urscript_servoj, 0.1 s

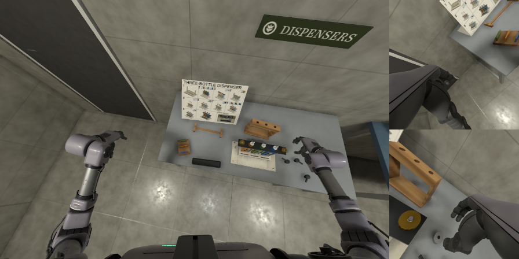R joints -16 53 82 45 -33 16, 387 -632 130, 0 0 -100, 96 -27 0, 48, tips 15 15 124, 23 78 125, 5 78 125, -11 40 66, -27 37 60. L joints -6 35 122 29 -88 -2, 394 404 240, -22 22 -95, -92 26 28, 96, tips 15 12 123, 26 -105 124, 5 -106 125, -16 -106 122, -40 -102 103. Torso joints 729. Base. Camera 216 -2 917, 36 -1 -93, -3 -100 0
servoj([-0.2873, 0.9216, 1.4282, 0.7829, -0.5707, 0.2725]) # right
rq_move(128) # right
set_thumb([0.015, 0.015, 0.124]) # right
set_index([0.023, 0.078, 0.125]) # right
set_middle([0.005, 0.078, 0.125]) # right
set_ring([-0.011, 0.040, 0.066]) # right
set_little([-0.027, 0.037, 0.060]) # right
servoj([-0.1128, 0.6131, 2.1228, 0.5095, -1.5440, -0.0426]) # left
rq_move(0) # left
set_thumb([0.015, 0.012, 0.123]) # left
set_index([0.026, -0.105, 0.124]) # left
set_middle([0.005, -0.106, 0.125]) # left
set_ring([-0.016, -0.106, 0.122]) # left
set_little([-0.040, -0.102, 0.103]) # left
set_torso([0.729])
set_base([0.000, 0.000, 0.0000])

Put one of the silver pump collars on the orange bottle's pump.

servoj([-0.1192, 0.8078, 1.1850, 0.9621, -0.5540, -0.1279]) # right
set_ring([-0.012, 0.041, 0.065]) # right
servoj([-0.1130, 0.6137, 2.1225, 0.5104, -1.5438, -0.0424]) # left
set_base([0.000, 0.000, -0.0001])
